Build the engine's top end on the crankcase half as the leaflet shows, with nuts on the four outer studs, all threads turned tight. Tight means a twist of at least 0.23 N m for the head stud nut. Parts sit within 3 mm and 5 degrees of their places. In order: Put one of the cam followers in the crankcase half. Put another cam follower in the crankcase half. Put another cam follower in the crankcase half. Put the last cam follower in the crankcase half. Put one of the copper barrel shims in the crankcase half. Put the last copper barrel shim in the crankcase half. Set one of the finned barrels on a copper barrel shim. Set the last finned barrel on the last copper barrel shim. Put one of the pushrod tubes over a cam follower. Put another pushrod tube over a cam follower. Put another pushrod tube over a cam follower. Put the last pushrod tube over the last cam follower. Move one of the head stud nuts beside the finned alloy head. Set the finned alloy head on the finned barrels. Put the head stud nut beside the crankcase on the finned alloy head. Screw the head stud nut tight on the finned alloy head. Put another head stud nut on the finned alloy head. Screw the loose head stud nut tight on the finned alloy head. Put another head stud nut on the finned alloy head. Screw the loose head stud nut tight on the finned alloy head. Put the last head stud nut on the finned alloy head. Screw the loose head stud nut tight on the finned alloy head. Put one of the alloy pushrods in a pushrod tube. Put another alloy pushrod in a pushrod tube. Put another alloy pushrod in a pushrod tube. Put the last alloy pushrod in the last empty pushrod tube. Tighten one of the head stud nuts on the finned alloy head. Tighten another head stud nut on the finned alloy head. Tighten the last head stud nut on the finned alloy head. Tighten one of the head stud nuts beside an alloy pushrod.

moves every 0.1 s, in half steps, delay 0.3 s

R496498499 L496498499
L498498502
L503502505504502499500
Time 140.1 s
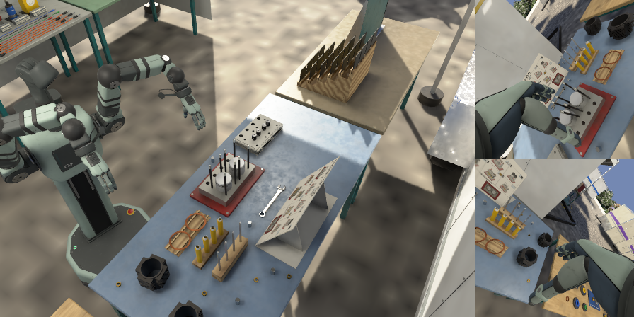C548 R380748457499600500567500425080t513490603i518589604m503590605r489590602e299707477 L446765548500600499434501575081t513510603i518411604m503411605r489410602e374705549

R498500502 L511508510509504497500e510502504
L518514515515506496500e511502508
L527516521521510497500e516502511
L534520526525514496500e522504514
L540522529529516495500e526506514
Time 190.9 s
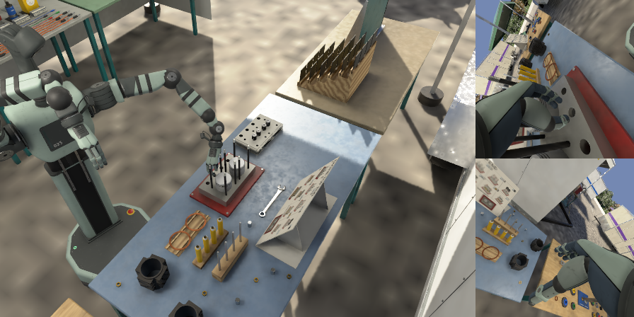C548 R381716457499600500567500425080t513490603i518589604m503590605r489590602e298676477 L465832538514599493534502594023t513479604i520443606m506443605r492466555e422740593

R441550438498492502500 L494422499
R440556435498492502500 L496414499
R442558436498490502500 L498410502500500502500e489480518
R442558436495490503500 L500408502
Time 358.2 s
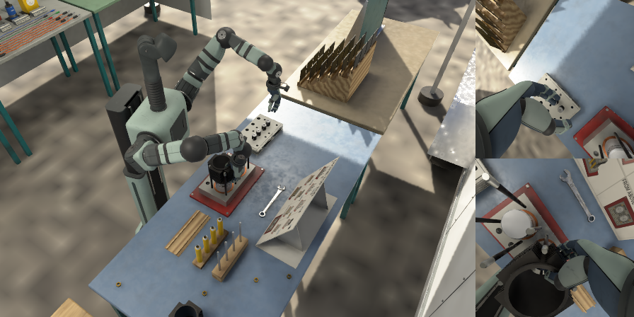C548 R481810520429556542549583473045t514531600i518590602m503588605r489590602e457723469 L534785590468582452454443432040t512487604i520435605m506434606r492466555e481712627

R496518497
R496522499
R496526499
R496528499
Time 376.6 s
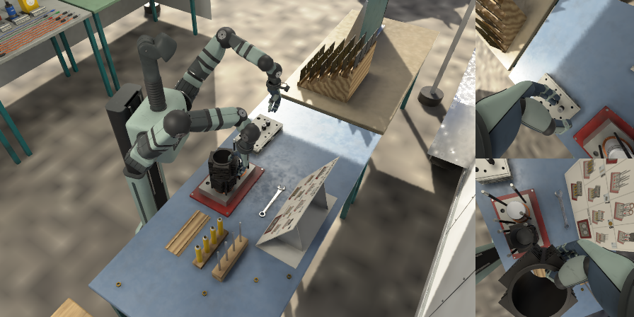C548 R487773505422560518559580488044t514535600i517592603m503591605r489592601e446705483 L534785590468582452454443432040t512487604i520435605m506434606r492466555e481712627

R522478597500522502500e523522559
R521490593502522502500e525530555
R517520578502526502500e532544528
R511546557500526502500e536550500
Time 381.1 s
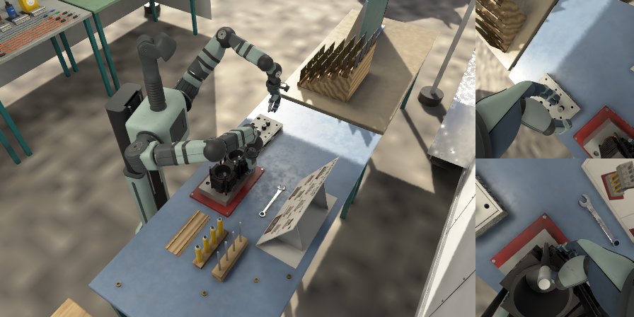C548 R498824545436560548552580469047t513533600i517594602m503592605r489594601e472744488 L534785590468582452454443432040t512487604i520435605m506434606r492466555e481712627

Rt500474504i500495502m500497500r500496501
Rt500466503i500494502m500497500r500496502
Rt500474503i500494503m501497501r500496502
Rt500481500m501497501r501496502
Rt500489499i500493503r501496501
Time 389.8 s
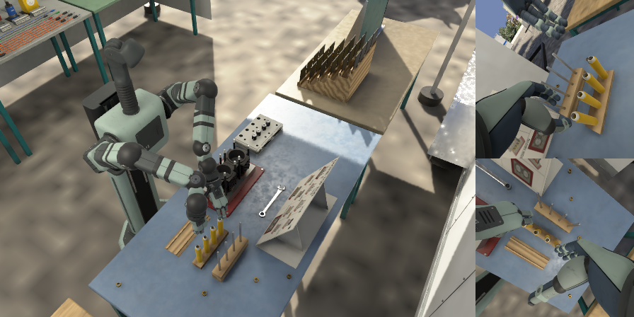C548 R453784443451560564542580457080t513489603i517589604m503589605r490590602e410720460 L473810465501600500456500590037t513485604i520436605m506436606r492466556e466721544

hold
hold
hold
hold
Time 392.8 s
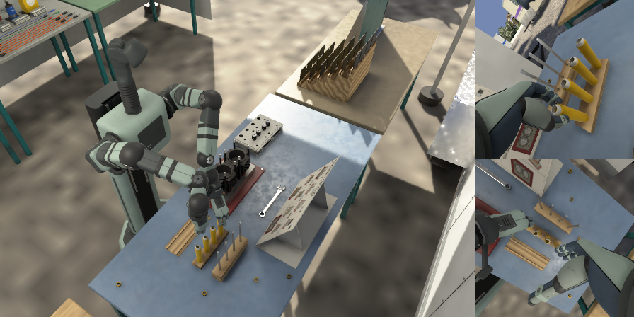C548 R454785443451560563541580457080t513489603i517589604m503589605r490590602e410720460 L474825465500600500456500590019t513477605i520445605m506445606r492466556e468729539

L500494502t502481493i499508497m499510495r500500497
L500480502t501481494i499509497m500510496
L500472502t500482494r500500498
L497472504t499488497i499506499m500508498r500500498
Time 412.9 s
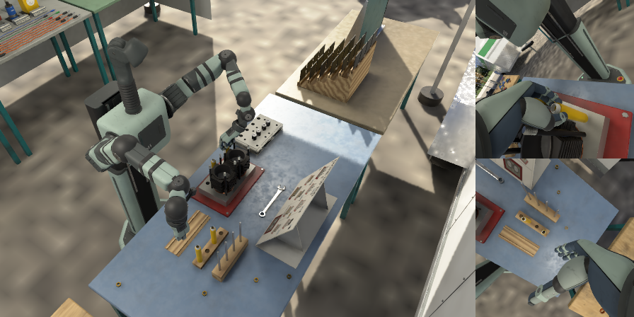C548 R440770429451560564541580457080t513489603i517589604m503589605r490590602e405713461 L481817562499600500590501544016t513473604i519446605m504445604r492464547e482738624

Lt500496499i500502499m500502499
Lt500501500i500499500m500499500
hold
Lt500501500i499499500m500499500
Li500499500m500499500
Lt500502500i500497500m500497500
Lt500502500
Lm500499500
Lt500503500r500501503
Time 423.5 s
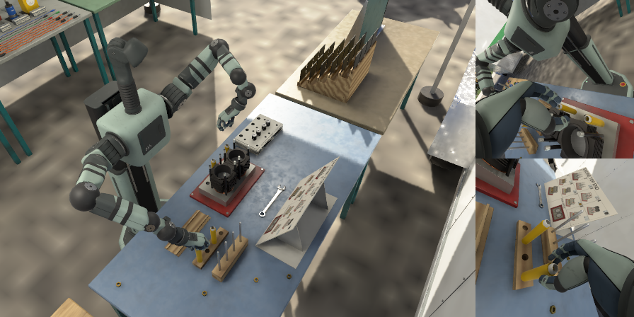C548 R454825435500600501597500523024t513521604i520558605m505558605r492534556e373735430 L481785562499600501590501544028t513481604i519440606m505440605r492466555e474725626

Rt502518494i499491497m500490496
R498496500r500500498
R498486500t500510497i499495499m499492497r500500498
R498476502r500500498
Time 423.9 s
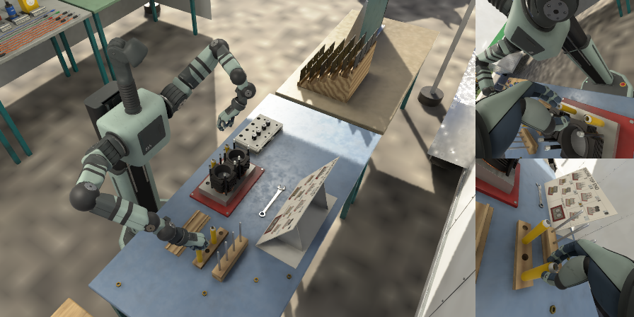C548 R454825435500600501597500523016t513526604i520554605m505556605r492534553e373735430 L481785562499600501590501544028t513481604i519440606m505440605r492466555e474725626

R498474502r500500498
R498476502r500500498
R498484502t500512496r500500498
Rt500514496i500494498m500491497r500501498
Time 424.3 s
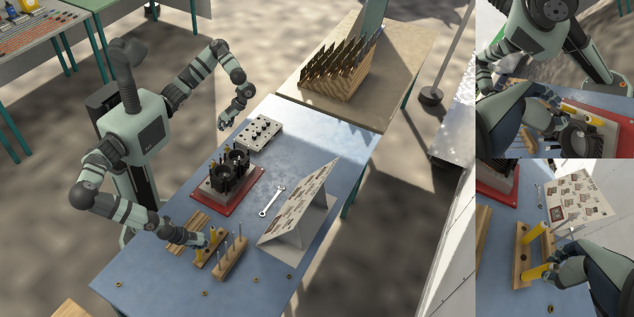C548 R454822435500600501597500523016t513526604i519553605m505555605r492534551e372733431 L481785562499600501590501544028t513481604i519440606m505440605r492466555e474725626

Rt500516495i499493498r500501498
Rt501517494m500490496
R497498504500498500500t501518494i499492498m500489496r500501499
R494492523500494500500r500501499
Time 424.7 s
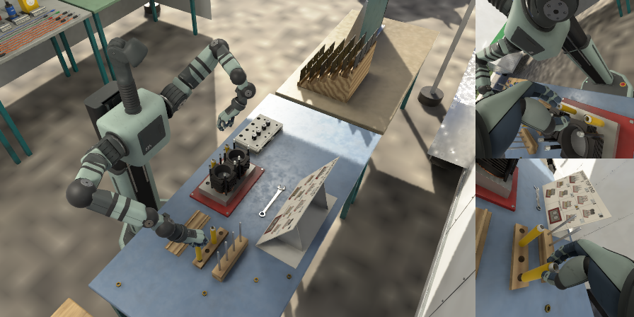C548 R454819435500600501597500523015t513526604i520553605m505555605r492535549e371732431 L481785562499600501590501544028t513481604i519440606m505440605r492466555e474725626

R490482547500488500500
R487474569500484500500
R482468584500480500500
R481466590500478500500
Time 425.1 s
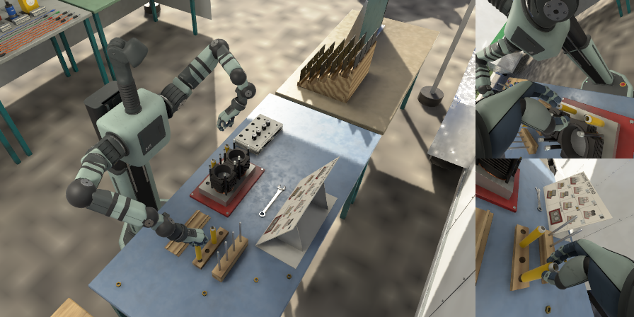C548 R453818439500600501596500526015t513526604i520552605m505555605r492536547e370731432 L481785562499600501590501544028t513481604i519440606m505440605r492466555e474725626

R481466592500476500500
R483468592502476500500
R483468592502478500500e506480513
R483466592500478498500
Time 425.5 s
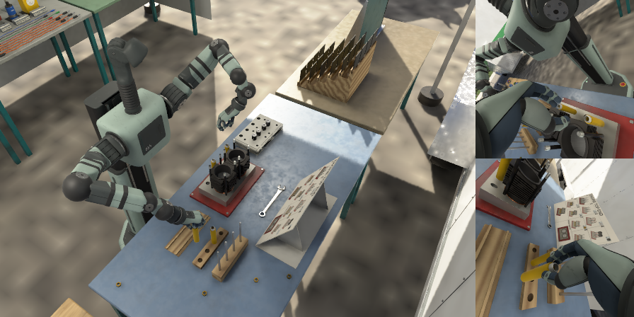C548 R449812457500600500591500541015t513526604i520552605m505555605r492536547e369725435 L481785562499600501590501544028t513481604i519440606m505440605r492466555e474725626

R485466593500476498500
R490464594502476500500
R499462593502476500500
R507458590500472500500
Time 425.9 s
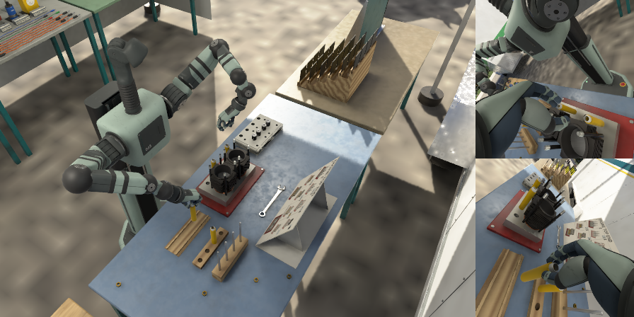C548 R446805477501600500582499557015t513526604i520552605m505555605r492536547e371719439 L481785562499600501590501544028t513481604i519440606m505440605r492466555e474726626

R511458589500468500500
R518458586502466500500
R525456583502466500500
R527458580502466498500
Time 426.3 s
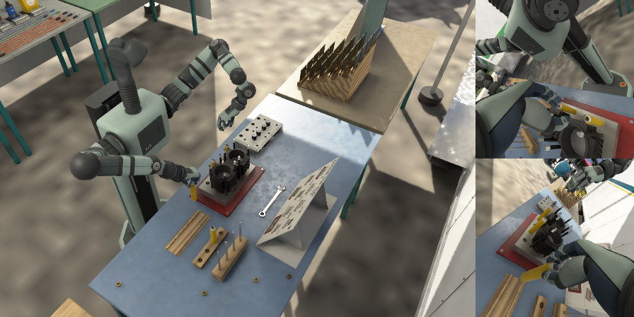C548 R446796498500600500569500572015t513526604i520552605m505555605r492536547e380711447 L481785562499600501590501544028t513481604i519440606m505440605r492466555e474726626

R528466576502466498500
R526486565500466498500
R519508554500466500500
R514538539502466500500
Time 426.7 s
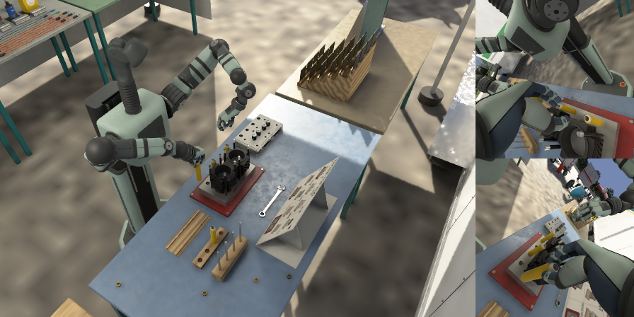C548 R452787516500600501548499588015t513526604i520552605m505555605r492536547e392708457 L481785563499600501590501544028t513481604i519440606m505440605r492466555e474726626

R508564526502466498500
R502580511500470498500e561548508
R500584502500474500500t500517494 L496498499
R496568499500480500500
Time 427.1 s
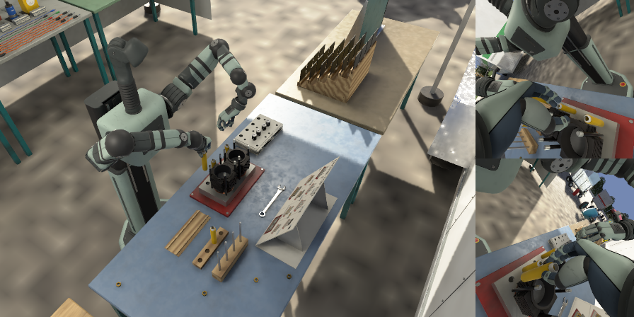C548 R457792527499600501523499597015t513526604i520552605m505555605r492536547e405712463 L481785563499600501590501544028t513481604i519440606m505440605r492466555e474726626

R496546499500486500500t500515495m500490496
R496522499t501513496i499494498m500491497
R496506499t501511497i499495498m500492497
R496500497500500498500
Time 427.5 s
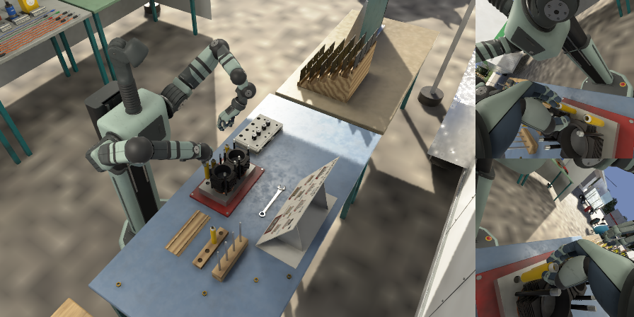C548 R457808528499600501505499600015t512526604i520552605m505555605r492536547e415721465 L481785563499600501590501544028t513481604i519440606m505440605r492466555e474726626

hold
Rt501512496
hold
hold
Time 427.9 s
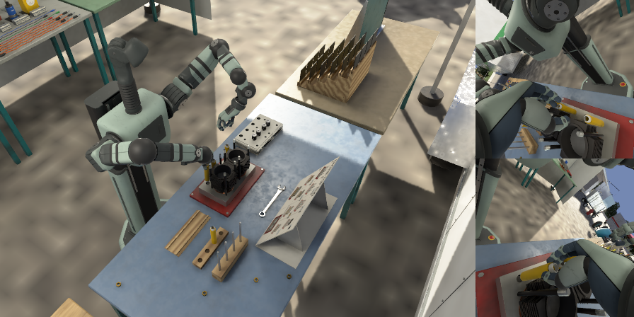C548 R457811527499600501503499600016t512525604i520552605m506555605r492536547e415722465 L481785563499600501590501544028t513481604i519440606m505440605r492466555e474726626

R496506499498500498500
R494512499497502495500
R494510499
hold
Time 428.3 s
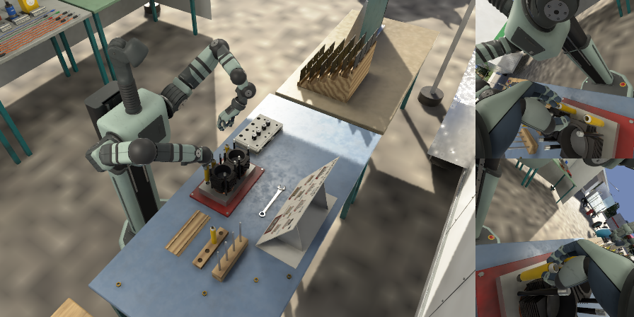C548 R457811527500600501503499600016t512525604i520552605m506555605r492536547e415722465 L481785563499600501590501544028t513481604i519440606m505440605r492466555e474726626

hold
hold
R496506499
R496512499
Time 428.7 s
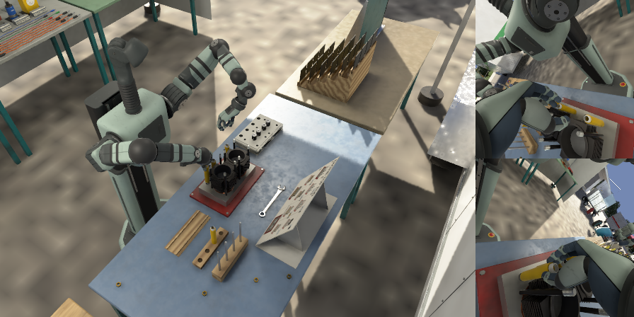C548 R457813527501600500504500600016t512525604i520552605m506555605r492536547e415722465 L481785563499600501590501544028t513481604i519440606m505440605r492466555e474726626

R496512499
R498510500
R498510500
R498508500
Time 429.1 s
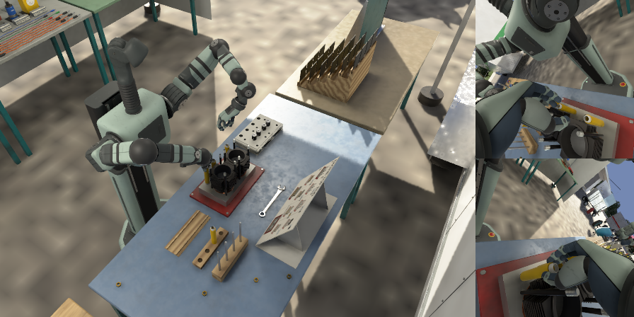C548 R456814527501600500504500600016t512525604i520552605m506555605r492536547e416723465 L481785563499600501590501544028t513481604i519440606m505440605r492466555e474726626

R498504500
R496502499
Rt502515496m499491497
Rt502517495i499494498m499490496
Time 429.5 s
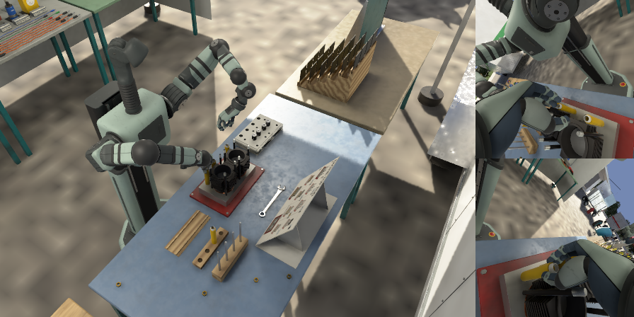C548 R457816527501600500504500600015t512525604i520552605m506555605r492536547e417724465 L481785563499600501590501544028t513481604i519440606m505440605r492466555e474726626

Rt502514496i499495499m500492497
Rt500504499i500498500m500497499
Rt500499500i500501500m501500500
Rm500501500
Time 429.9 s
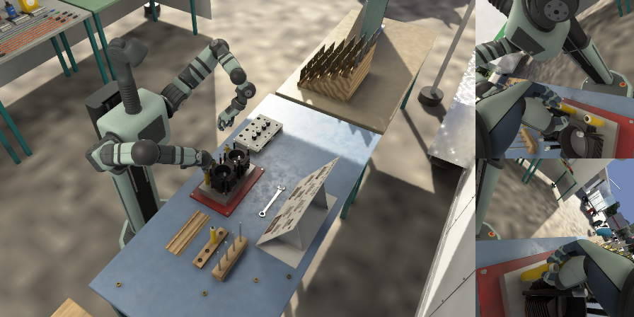C548 R457816527502600500504500600015t513525604i520552605m505555605r492536547e417724465 L481785563499600501590501544028t513481604i519440606m505440605r492466555e474726626

Rt500499500i500501500m500501500
Ri500501500m500502500
Rt500497500i500503500m500503500
Rt500497500i500504500m500504500
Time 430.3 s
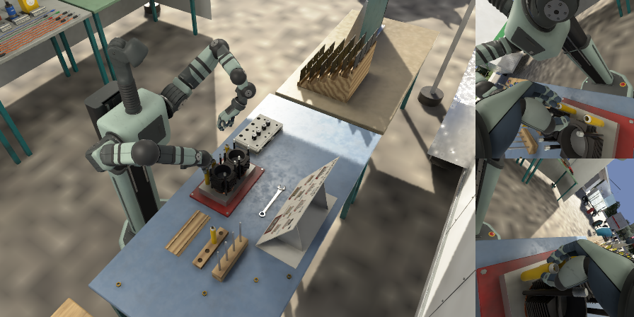C548 R457817527501600500504500600019t513523604i520553605m506556605r492536547e417724465 L481785563499600501590501544028t513481604i519440606m505440605r492466555e474726626

Ri500503500m500502500
Ri500502500m500501500r500499502
R498496500t500499500i500502500r500499504
R498486500r500498505
R498474500r500499505
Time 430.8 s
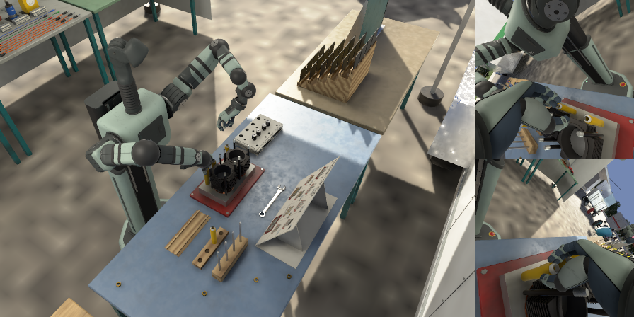C548 R456817527501600500504500600025t512520604i520557605m506560605r492536547e417724465 L481785563499600501590501544028t513481604i519440606m505440605r492466555e474726626

R496472499i500501500r500499504
R496476499r500500503
R498486500
R498494500r500500501
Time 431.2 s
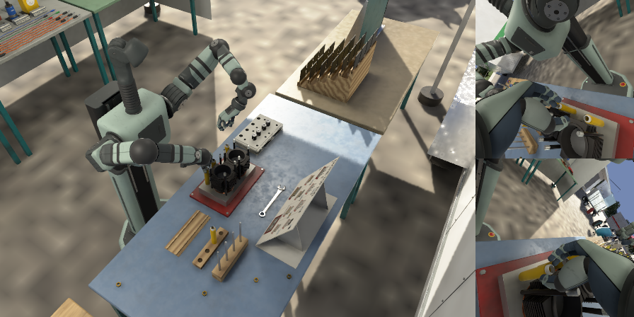C548 R457813527502600500504500600027t512520604i520559605m506560605r492534553e415721465 L481785563499600501590501544028t513481604i519440606m505440605r492466555e474726626

hold
hold
hold
hold
hold
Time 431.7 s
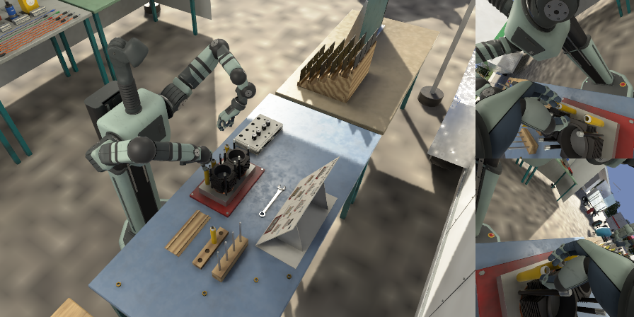C548 R457811527501600500504500600027t512520604i520559605m506560605r492534555e415720465 L481785563499600501590501544028t513481604i519440606m505440605r492466555e474726626

R496500497
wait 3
R498474502
R498446500
R497424493500504498500
R497418481500506500500t500498500i500502501m500502500
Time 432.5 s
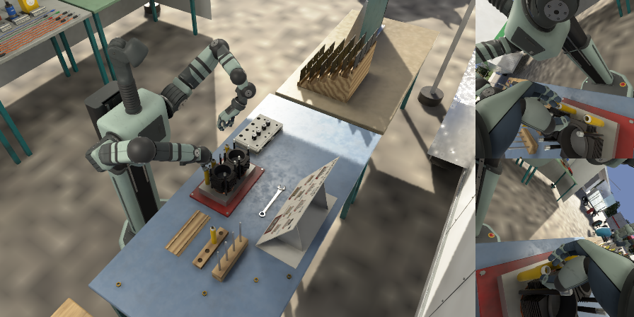C548 R456810527501600500504500600027t512520604i520559605m506560605r492534555e414719465 L481785563499600501590501544028t513481604i519440606m505440605r492466555e474726626

R502444450500508500500t500495500i500505501m500505500
R510478418500508500500
R513500401500508502500i500503500e475514457
R513510399500508502500
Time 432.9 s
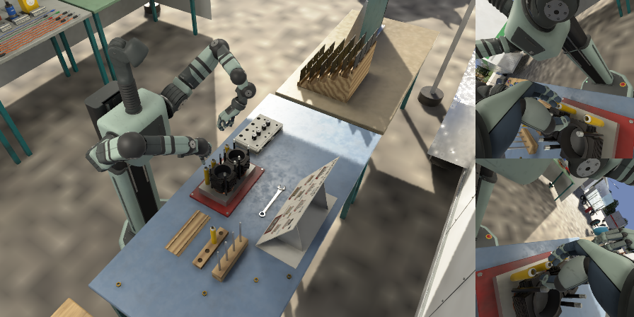C548 R457795524502600500507500600029t512519604i520560605m506561605r492534555e404712462 L481785563499600501590501544028t513481604i519440606m505440605r492466555e474726626

R513512401500506500500
R510512402500506500500
R510512402498508500500
R511512400498508500500
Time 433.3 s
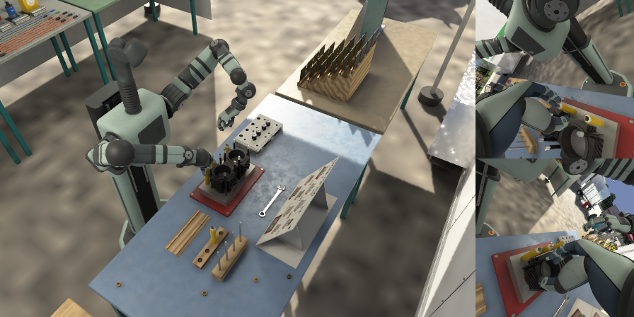C548 R460795503501600500513500599037t512515604i520564606m506564605r492534555e399715454 L481785562499600501590501544028t513481604i519440606m505440605r492466555e474726626

R511512400500506500500
R513514401500506500500
R512522403498508500500
R509532410498508502500
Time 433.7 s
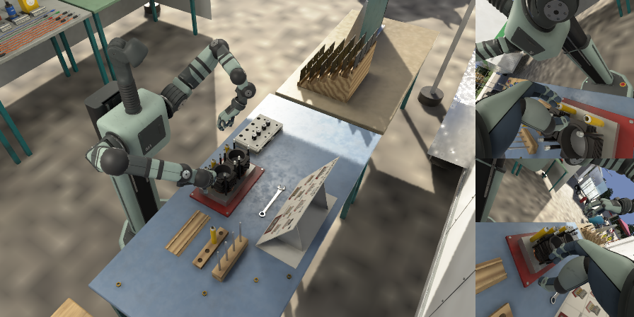C548 R463798481501600500519500598037t512515604i520564606m506564605r492534555e396719448 L481785563499600501590501544028t513481604i519440606m505440605r492466555e474726626

R506550430500508502500
R504566452500508500500
R501562472500506500500
R498544489500504500500
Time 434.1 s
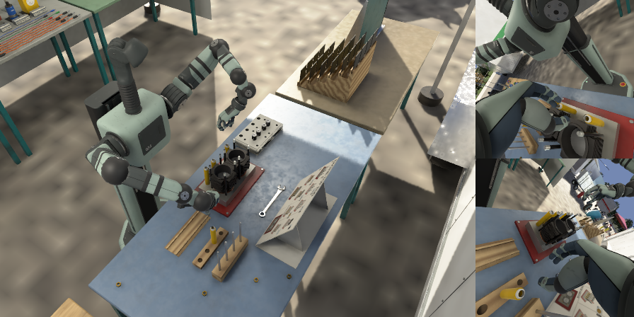C548 R466804460500600500524500597037t512515604i520564606m506564605r492534555e399726444 L481785563499600501590501544028t513481604i519440606m505440605r492466555e474726626

R496522499
R498506502
hold
hold
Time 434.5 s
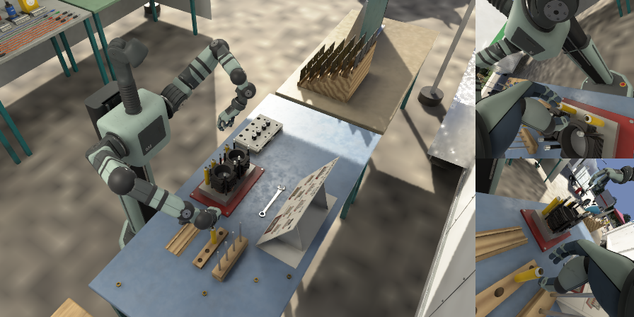C548 R467816455500600501528499596037t512515604i520564606m506564605r492534555e401732443 L481785562499600501590501544028t513481604i519440606m505440605r492466555e474726626

hold
hold
R498516502
R498534502498502500500
R498540500
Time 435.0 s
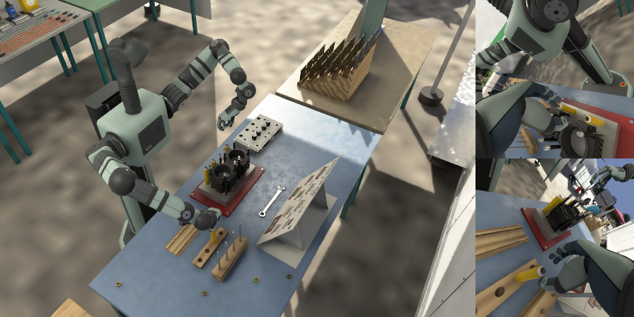C548 R467816455500600500528500596037t512515604i520564606m506564605r492534555e401733443 L481785562499600501590501544028t513481604i519440606m505440605r492466555e474726626

R498534502
R498520500
hold
hold
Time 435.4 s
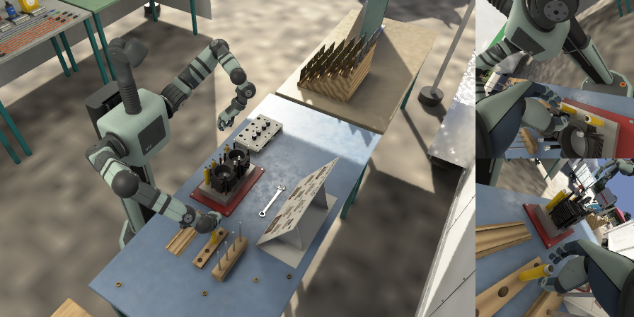C548 R467824455500600500529500596037t512515604i520564606m506564605r492534555e404737442 L481785562499600501590501544028t513481604i519440606m505440605r492466555e474726626

Rt500502500i500497500m500498500
Rt500506500i500494500m500494500
Rt500509500i500491500m500491500
Rt500510500i500494500m500490500
Rt500504500i500494500m500494500
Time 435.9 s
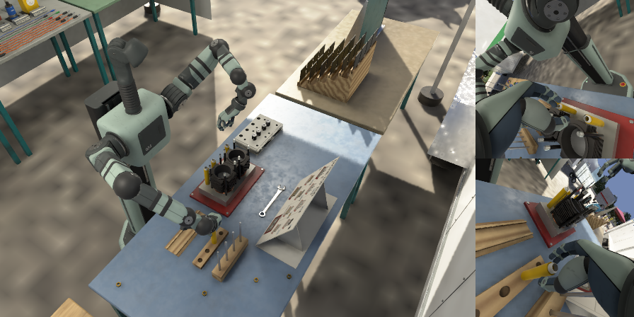C548 R467825455500600500529500596035t512516604i520563606m506563605r492534555e404737442 L481785563499600501590501544028t513481604i519440606m505440605r492466555e474726626

Rt500503500i500495500m500496500
Rt501505498i499496498m499497498
Rt502513496i499494498m499494497r500500498
R498498502
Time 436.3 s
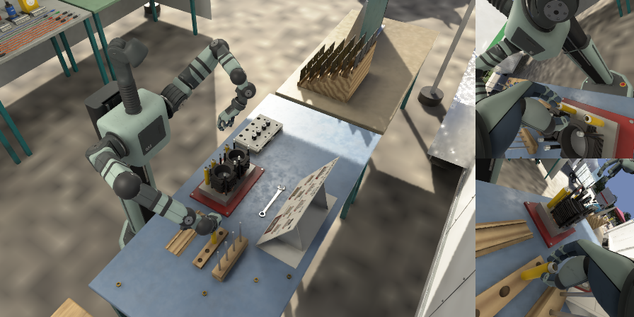C548 R467825455500600500529500596019t512523605i520555606m506555606r492534555e404737442 L481785563499600501590501544028t513481604i519440606m505440605r492466555e474726626

R498486502r500500497
R498476502t500512497i499493498m500493498
R498474500r500500498
R498476500r500500498
